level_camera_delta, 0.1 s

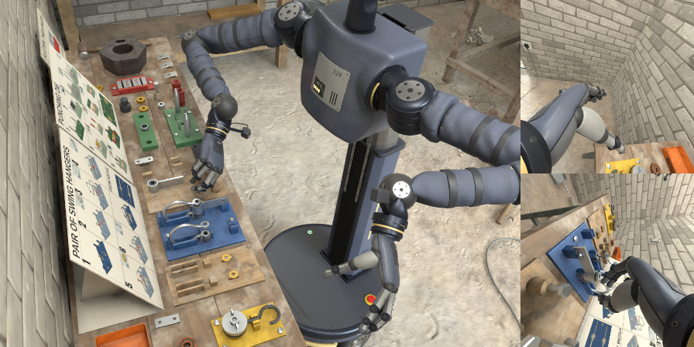R -145 934 935, -63 72 -29, 38 -5 -92, 19, tips 15 30 124, 23 64 125, 6 64 125, -10 41 65, -21 40 59. L 182 778 488, -73 61 -31, -49 -15 86, 96, tips 15 12 123, 21 -106 124, 4 -106 125, -13 -107 122, -28 -104 102. Base. Camera 1025, 2 69 72, 100 -3 0

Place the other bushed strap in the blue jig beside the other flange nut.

R461501528503502499501t500500500i500500500r500500500l500500501 L500500500 B500500500
